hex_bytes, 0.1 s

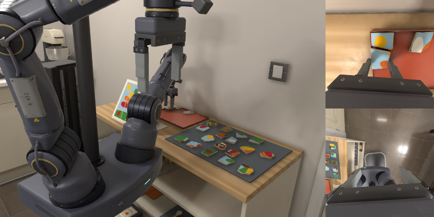R -1 133 529, 0 100 0, -55 0 -84, 110. L 47 550 1537, 0 100 0, 59 0 -80, 50. Base. Camera 587, 1 35 94, 100 -2 0

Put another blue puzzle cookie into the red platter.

80080080080080080000080180C8187F280180E959800800800
